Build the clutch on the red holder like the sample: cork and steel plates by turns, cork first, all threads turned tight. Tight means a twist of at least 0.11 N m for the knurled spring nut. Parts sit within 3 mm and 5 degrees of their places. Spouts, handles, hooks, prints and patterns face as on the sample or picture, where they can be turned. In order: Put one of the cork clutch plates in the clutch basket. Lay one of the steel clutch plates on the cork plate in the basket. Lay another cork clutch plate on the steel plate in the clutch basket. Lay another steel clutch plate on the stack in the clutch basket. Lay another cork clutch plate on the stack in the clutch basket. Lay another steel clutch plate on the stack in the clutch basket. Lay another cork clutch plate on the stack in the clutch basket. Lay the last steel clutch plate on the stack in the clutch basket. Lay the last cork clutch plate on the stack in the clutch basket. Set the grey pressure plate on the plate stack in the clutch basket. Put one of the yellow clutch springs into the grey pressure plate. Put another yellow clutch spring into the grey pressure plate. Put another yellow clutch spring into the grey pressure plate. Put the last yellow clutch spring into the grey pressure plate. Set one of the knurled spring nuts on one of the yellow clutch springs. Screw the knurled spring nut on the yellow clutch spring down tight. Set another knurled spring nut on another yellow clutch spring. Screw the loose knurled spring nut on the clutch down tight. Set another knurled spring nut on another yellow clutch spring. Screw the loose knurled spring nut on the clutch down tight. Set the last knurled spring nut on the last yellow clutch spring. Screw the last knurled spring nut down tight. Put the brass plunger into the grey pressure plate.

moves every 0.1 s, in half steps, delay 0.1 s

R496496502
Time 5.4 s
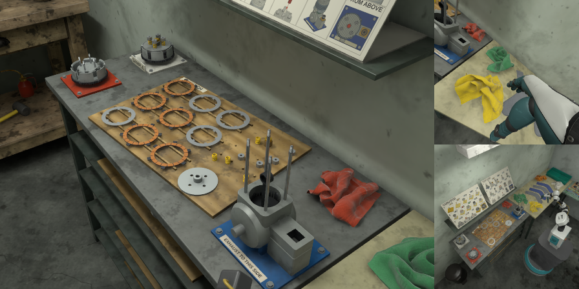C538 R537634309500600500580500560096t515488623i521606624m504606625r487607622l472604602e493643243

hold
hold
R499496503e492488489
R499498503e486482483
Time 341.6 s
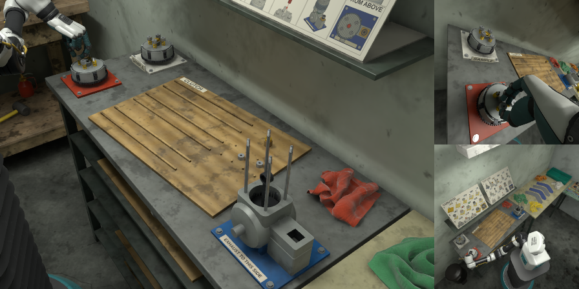C538 R387662582500600501600500499016t514531624i523562625m507562624r490541556l478541551e365628502

R499494496500384500500i500501500l500499504
R499496496500384500500t501499500m499501501r500499506l500499503
R498496499502384499500r500499504l501499505
R498498499502382499500i501501500l501499504
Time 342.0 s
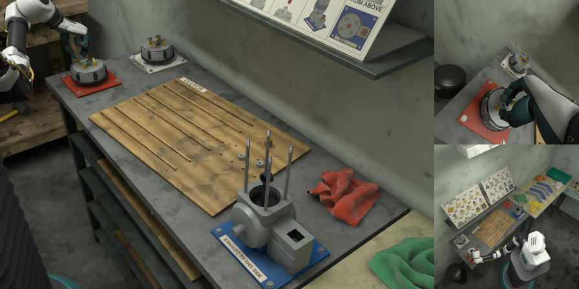C538 R387662581500600499570501572017t514531624i523563625m507562624r490541559l478540554e373639488

R498496499500384500500m500501500r500500502l501499504
R498496499500384500500r500500502
R498496499501388502500r500500502
R499498498499390502500r500500502
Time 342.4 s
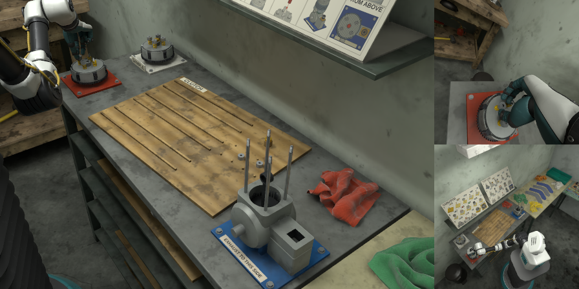C538 R387662582501600500494500600019t515530624i524564625m506564625r490540563l479539559e393639482

R499496498498388501500r500500502
R499496498498390501500
R498496499499390502500
R498496501499392502500
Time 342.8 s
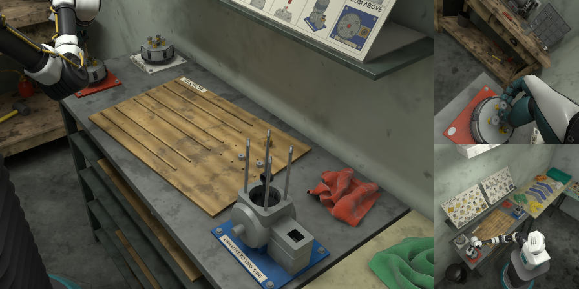C538 R387662581502600500419501558019t515530624i524564625m506564625r490540566l479539559e407628494

R500494500499390502500
R498496499500406500500
R495502497500430500500
R496506495500460500500
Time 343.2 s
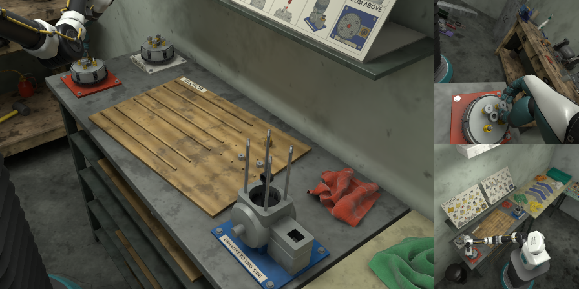C538 R388662582500600500400500498019t515530624i524564625m506564625r490540566l479539559e400619508

R498500494500482500500
hold
hold
hold
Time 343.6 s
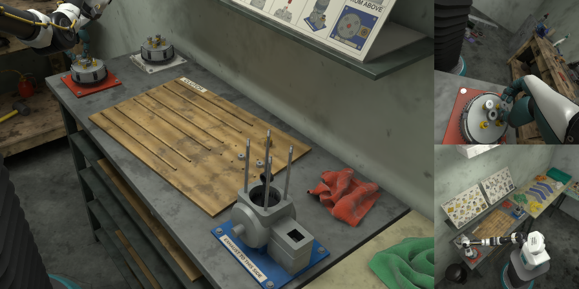C538 R387664581500600500402500479019t515530624i524564625m506564625r490540566l479539559e396615512

R498496499500506500500t500504500i500496500m500495500
R498496499500514500500
R501498498500536500500i500496500m500495500
R501498496500564500500t501500500i499500500m501500500
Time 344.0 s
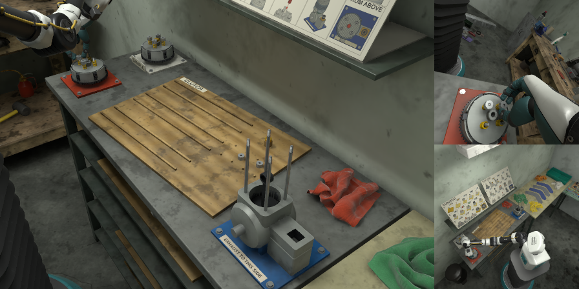C538 R387663582500600500401500486014t515532624i524561625m506560625r490540566l479539559e398617510

R498498494500588500500t501505499i499498499m500499499
R497496497500604500500t502511496i499495498m500496497r500500497l500501498
R497496497500610500500t502518494i499492497m499492496l501500497
R497496497502612499500r500500497
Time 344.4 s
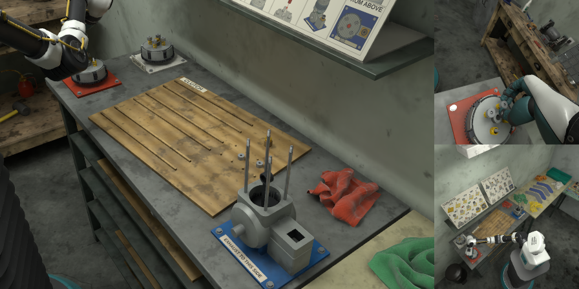C538 R388664581501600499408501539012t515533624i524560625m506560625r490540565l479539559e406626497

R496496499502612499500t502515495i498492498m499492497r500500497l501501497
R496496499502612499500r500500497l501500497
R496496499502612499500
R498496501502612499500i499492497r500500497l500500498
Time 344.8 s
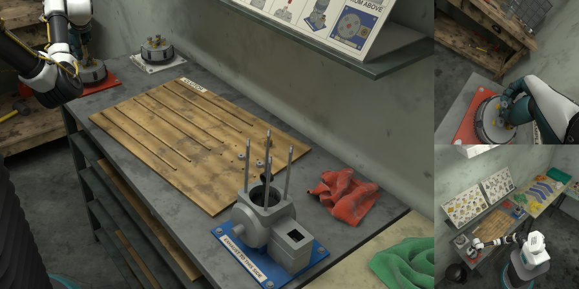C538 R387664581500600500473500596010t514535624i523560625m506558624r490540561l479539555e397639482

R498496501499614498500
R498496501499616498500
R498496501499618498500m500494497r500501498l500501498
R498496501499618498500
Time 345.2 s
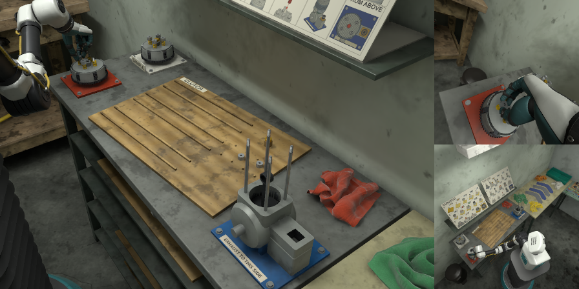C538 R387664581499600500542500591009t514534624i524559625m506558624r490540558l479540553e381641483

R498496501498618499500
R498496501498618499500t503516495m500494498r499501499l500501499
R498494501498620499500
R498494501497618497500
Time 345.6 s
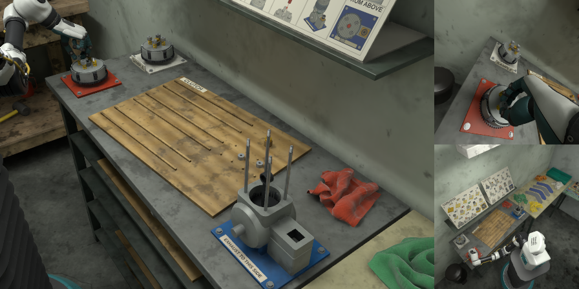C538 R387664581499600501595501530009t514534624i524559625m506558624r490541557l479541551e367634495

R499494498497588497500t503516494r500502499l500501500
R499494498498544499500
hold
hold
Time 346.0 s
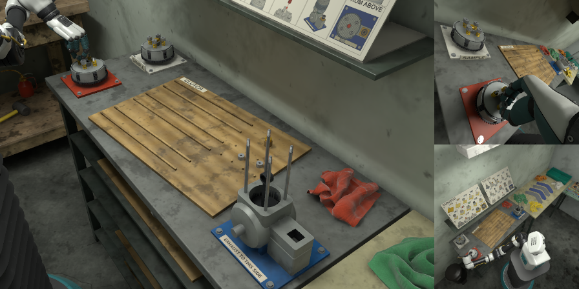C538 R387664582500600500596500471009t514534624i524559625m506558625r490543556l478542551e364622508

R499494498500496500500t502511497i499495499m500496498
R499494498500490500500t501503499i500499499m500499499
R499488498499478498500t500499500i500501500m500501500
R499486498498462499500t500498500i500503500m500503500
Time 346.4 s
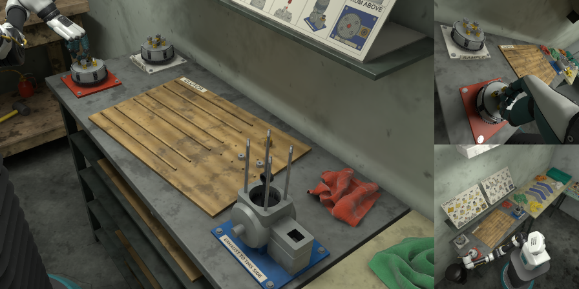C538 R387664581500600501596500473010t514533624i524559625m506558625r490543556l478542551e364623508

R498486499498430501500
R497492497500402500500i500501500
R498496494500388500500m500502500r500499501l500499501
R501496496502384499500t500499500i500501500m500502500r500498504l501498503
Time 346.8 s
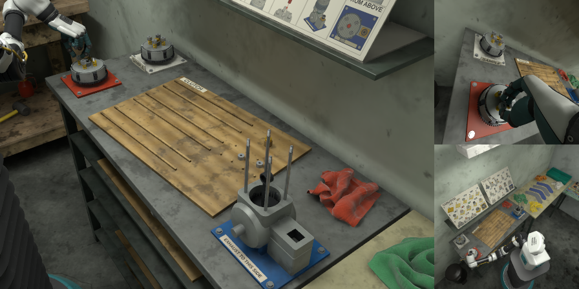C538 R387662582499600500598501518015t514532624i524562625m506561625r490543556l478542551e365631498

R499496498502382499500r500499503l501497504
R498496499502384499500t501499501m500502501r500498506l500499504
R498496499500384500500i500501501r500500504l500499503
R498496499500384500500r500499503
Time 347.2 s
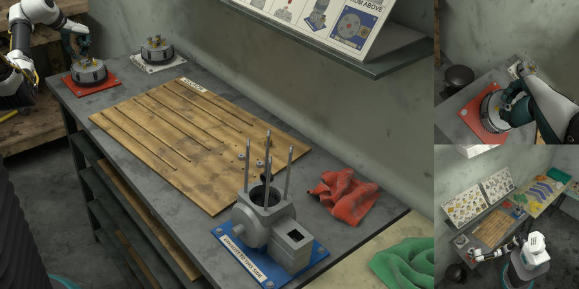C538 R387662581500600500544500590018t515530624i524563625m506563625r490541561l478540555e382641483

R498498499500386500500r500500502l501500502
R498496499501386502500r500500502
R498496499499388502500r500500502l501500502
R498496499499390502500r500500502l500500502
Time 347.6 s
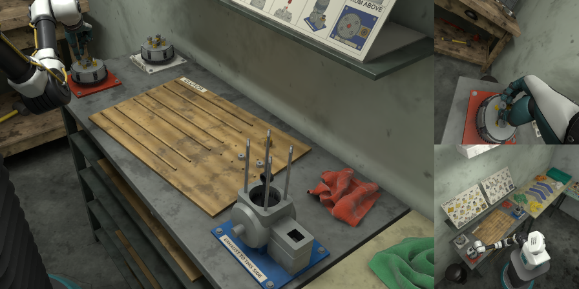C538 R387662581501600500474500597018t515530625i524563626m506564626r490541564l479539557e399638483

R499498498498390501500
R500496500501388502500l500500501
R498494501499390502500
R498494501498392501500
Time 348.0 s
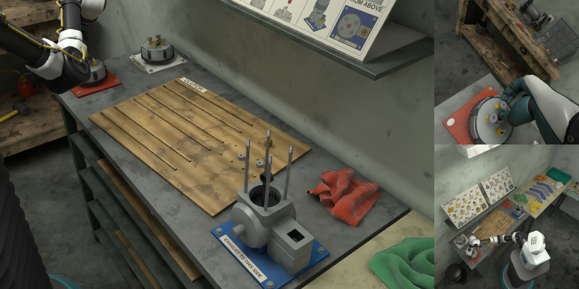C538 R387663581501600500413501550018t515530625i524563626m506564626r490541565l478539559e407628494

R498496499500408500500
R497502497501432502500
R496504495500460500500
R498500494500482500500
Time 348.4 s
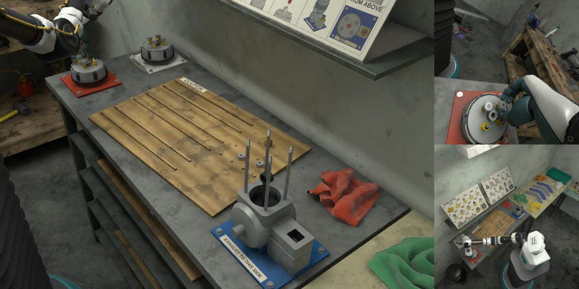C538 R387663582500600500401500484018t515530625i524563626m506564626r490541566l479539559e396615512

hold
hold
hold
R498496499500504500500t500506500i500494500m500495500
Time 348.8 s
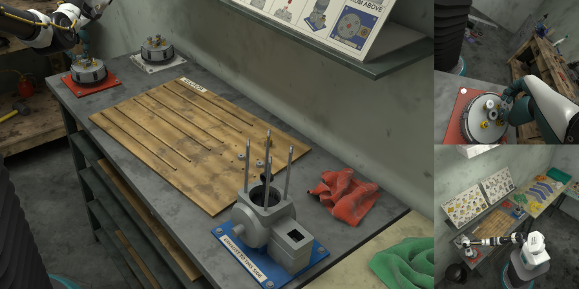C538 R387664581500600500402500480018t515530625i524563626m506564626r490541566l479539559e396615512

R498496499500512500500
R499498498499538498500t500501500m500494500
R499498496499564498500t500506498i499498499m500499499
R499498496500588500500t501512496i499495498m500497498r500500498l500500498
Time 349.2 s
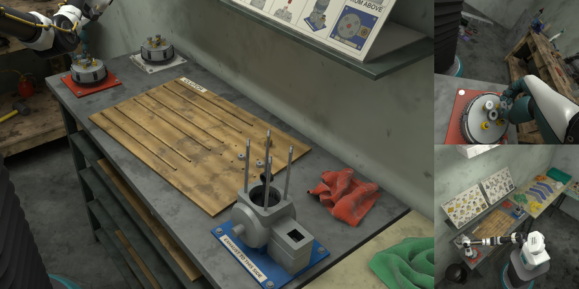C538 R387664582501600500400501498012t515532625i524559626m506559626r490541566l479539559e400620506

R499498496502604501500t502515495i499494497m500497497r500500497l501500497
R497496497502610501500t503516495i499492497m500494497
R495496497500612500500t503517494i498491497m500493497r500500497l501501497
R496496499500612500500i498490497m500492497r500500497
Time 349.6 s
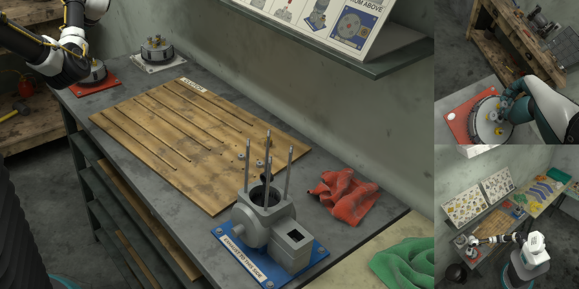C538 R388664581501600500417501557009t514535624i524559625m506559625r490541563l479539557e407629492

R496496499502612499500t504517494l500500498
R496496499502612499500r500500497l500500498
R496496501500612500500
R498496501500614500500r500501497l500501498
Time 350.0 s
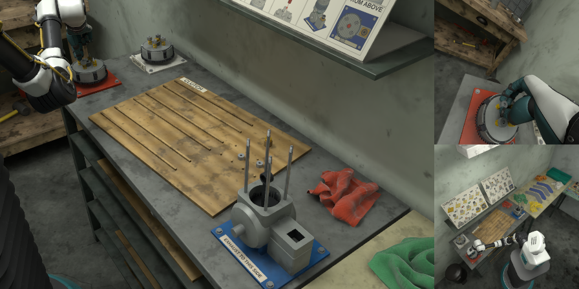C538 R387664581500600500482500598008t514535624i525558625m506558625r490540560l479540554e397639482

R498496501499616498500
R498496501498618499500t504516495i498492497m499494497l500501498
R498496501498618499500t504515495r499501498
R498496501498618499500m500495498l500501499
